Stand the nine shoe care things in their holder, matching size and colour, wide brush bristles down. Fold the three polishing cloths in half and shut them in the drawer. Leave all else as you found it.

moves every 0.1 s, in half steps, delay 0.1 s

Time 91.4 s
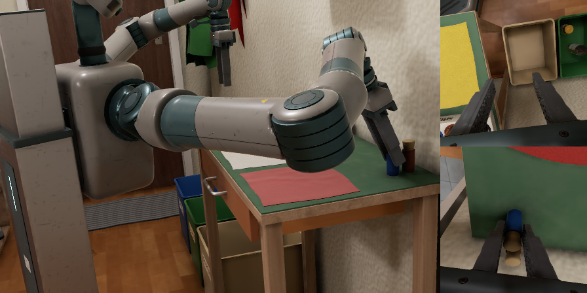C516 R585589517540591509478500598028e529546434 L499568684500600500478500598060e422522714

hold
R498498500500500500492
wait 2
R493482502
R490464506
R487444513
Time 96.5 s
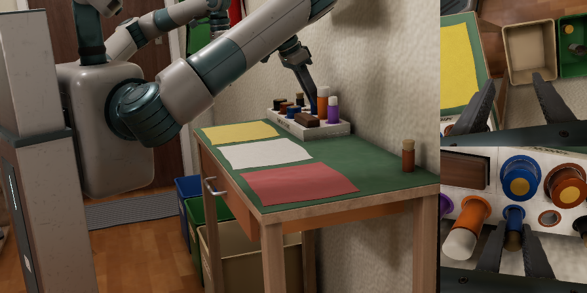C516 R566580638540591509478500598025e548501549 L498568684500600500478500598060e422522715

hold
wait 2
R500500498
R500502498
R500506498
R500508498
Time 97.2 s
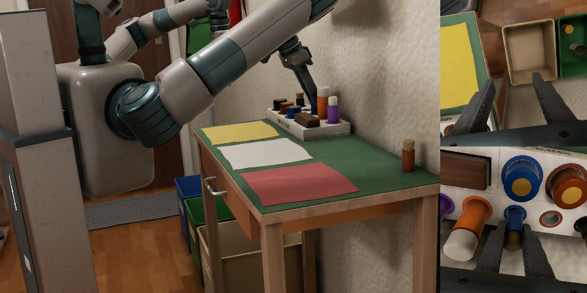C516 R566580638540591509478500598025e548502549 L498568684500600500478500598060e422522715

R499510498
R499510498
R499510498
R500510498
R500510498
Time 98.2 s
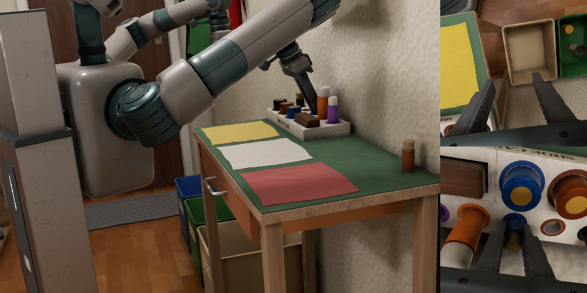C516 R566585638540591509478500598025e550504550 L498568684500600500478500598060e422522715

hold
R500498498
hold
hold
R499498498
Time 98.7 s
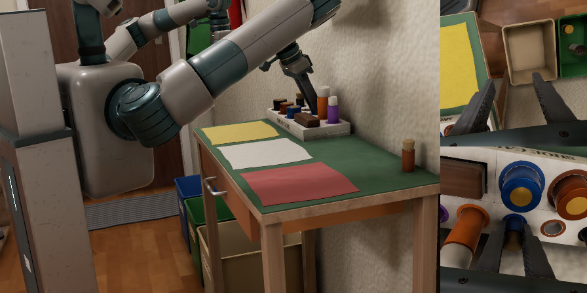C516 R566586638540591509478500598025e550505550 L498568684500600499478500598060e422522715

hold
hold
R499498498500500500515
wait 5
R495484497
R487468495
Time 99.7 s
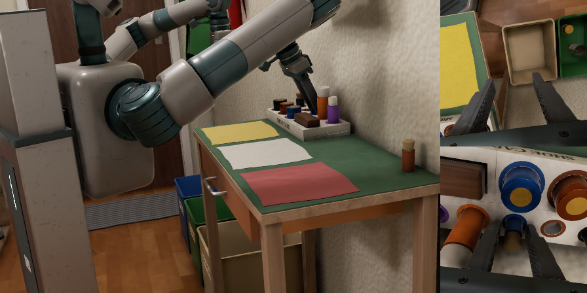C516 R566586638540591509478500598040e550504550 L498568684500600500478500598060e422522715

R474448490
R462442485
R444452476
R434470466
R447486448500500500500
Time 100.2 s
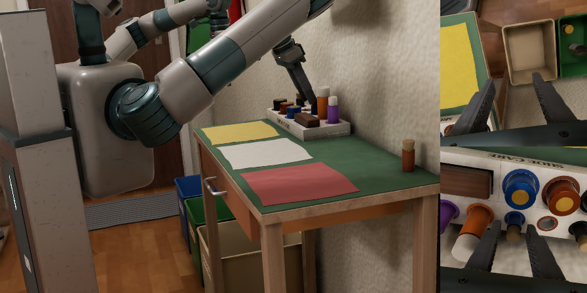C516 R560576636540591509478500598040e547499548 L498568684500600500478500598060e422522715

R469492431e504480448
R496496415
R512498406500500502503
R521498402
R523500403
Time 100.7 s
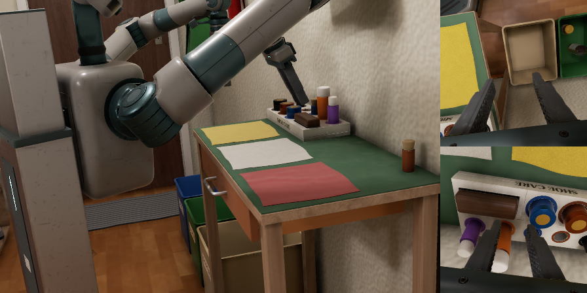C516 R553574621540591510478500597042e548494534 L498568684500600499478501598060e422522715

R521500402e513506404
R521498402
R521498402
R525498403
R529500404
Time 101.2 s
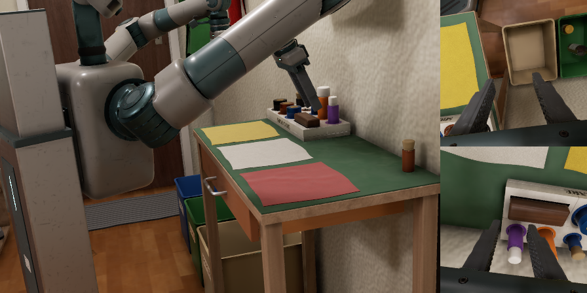C516 R558575599540591510478499597043e551496511 L498568684500600499478501598060e422522715

R533500405e499526401
R537500406e495528402
R540498409e492532404
R540500409e492540405
R540500409e487542406
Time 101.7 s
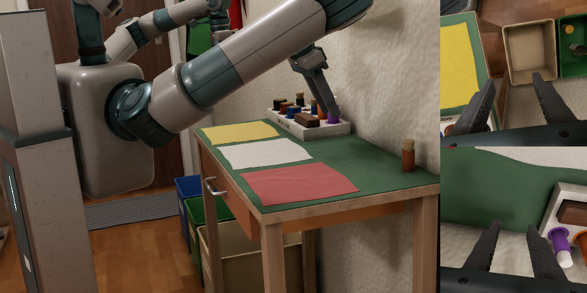C516 R566575577539591510478499597043e550503488 L498568684500600500478500598060e422522714

R540502409e485546408
R540500409e481548409
R542500411e479550415
R540500411e476552420
R540500411e473554424
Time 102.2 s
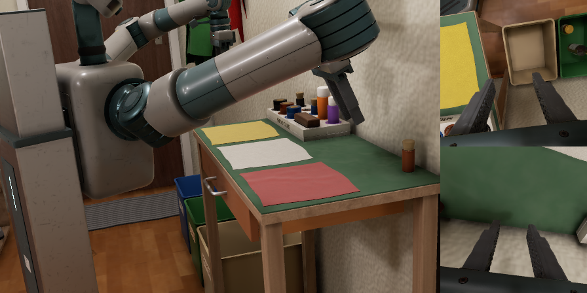C516 R575575557539591510478499597043e546513465 L499568684500600500478500598060e422522715

R540498409e471556425
R540498411e469554431
R540498409
R540500411
R539502413
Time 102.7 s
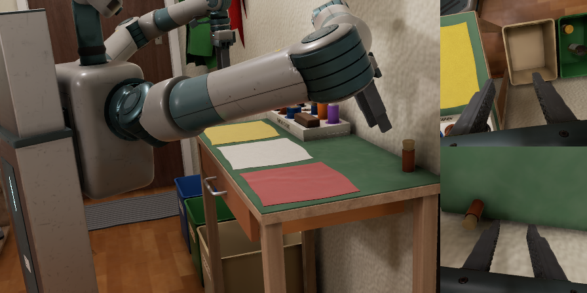C516 R585576536539591510478499597043e539526448 L499568684500600500478500598060e422522715

R539504425
R535508440
R528512468
R521514489
R512510501
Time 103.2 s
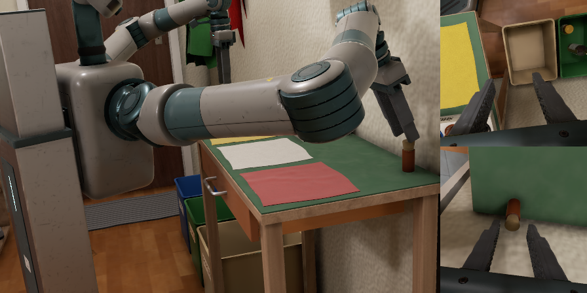C516 R593578521539591510478499597043e533537439 L499568683500600500478500598060e422522715

hold
hold
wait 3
R498496501
R497496503
hold
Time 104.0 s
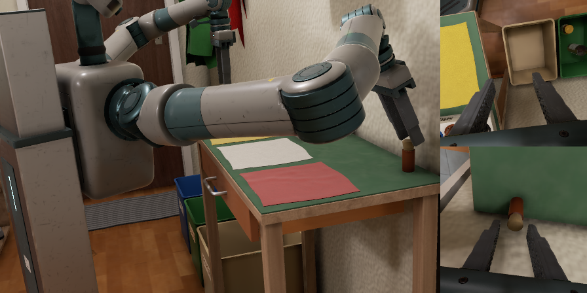C516 R595579521540591509478500598043e534537440 L499568684500600500478500598060e422522715

hold
hold
R496504501
R496512501
R496524499
R498532500
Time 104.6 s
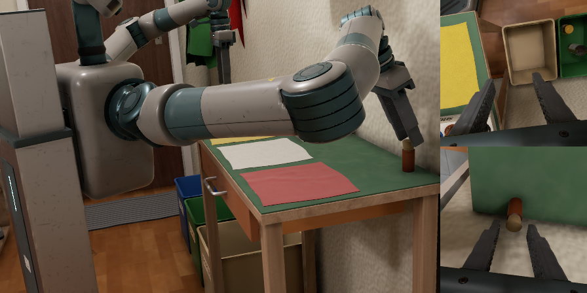C516 R595580521540591509478500598043e534538440 L499568684500600500478500598060e422522715

R498534500
R496532499
R496524501
R496518499
hold
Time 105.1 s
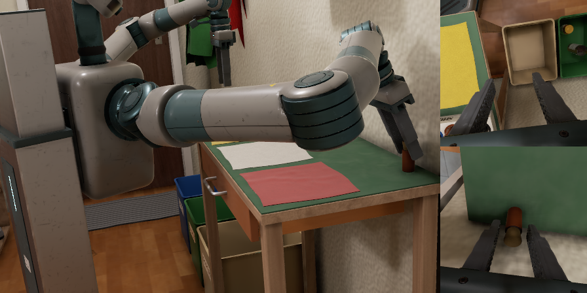C516 R595588521540591509478500598043e533540439 L499568684500600500478500598060e422522714

R498502500
hold
hold
R498496501500500498492
hold
R498498501500500500492
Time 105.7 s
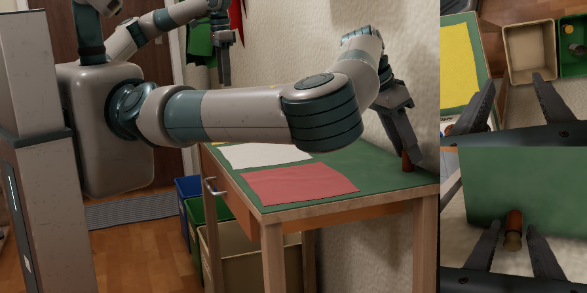C516 R595589521540591509478500598034e533541439 L499568684500600500478500598060e422522714

hold
R498498500498500500492
hold
hold
hold
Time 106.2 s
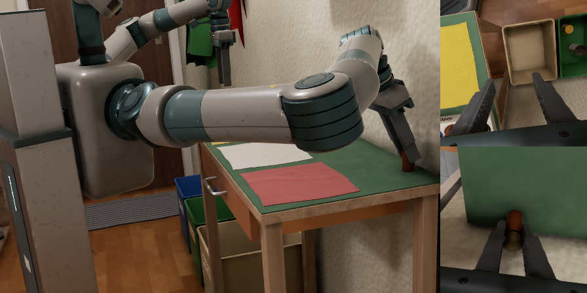C516 R595589521540591509478500598025e533541439 L499568684500600500478500598060e422522714

R498498500500500500492
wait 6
R494482501
R486466505
R478444513e506472510
R472434524e508456516
R465444545
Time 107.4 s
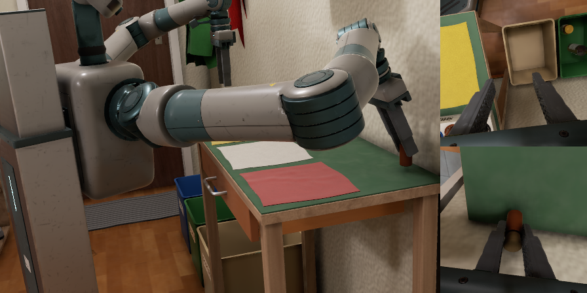C516 R593584522540591509478500598025e533539439 L499568683500600500478500598060e422522715

R459460566
R455474584
R453482592
R453484594
R453484594e531432575
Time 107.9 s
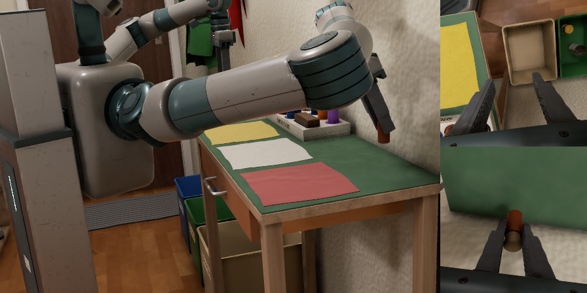C516 R585576537540591508478501598025e539526449 L499568684500600500478500598060e422522714

R451484591e528432581
R451484591e525434584
R451484591e524440588
R453484594e523444594
R453484594e518446597
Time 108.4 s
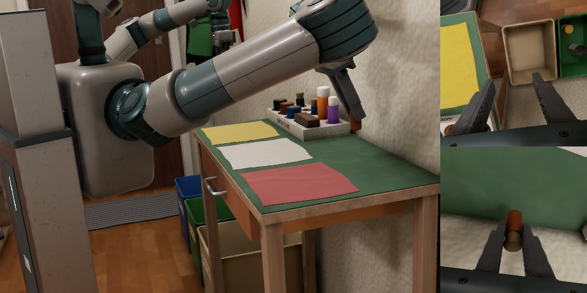C516 R574573558540591508478501598025e546511468 L499568684500600500478500598060e422522714

R453484592e514448598
R453484592e509452599
R453484592e507456600
R457486593e504462604
R461490594e502466605
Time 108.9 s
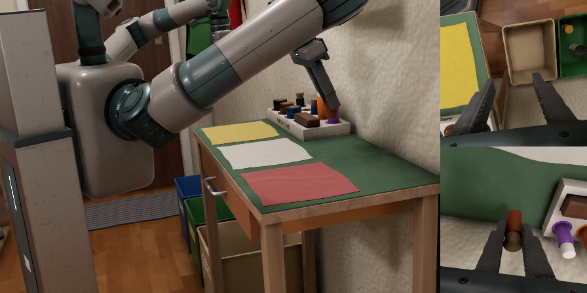C516 R565569579540591508478501598025e549499490 L498568684500600500478500598060e422522714

R467492597e499474607
R470496600e497478606
R474498599
R476498599
R476498599
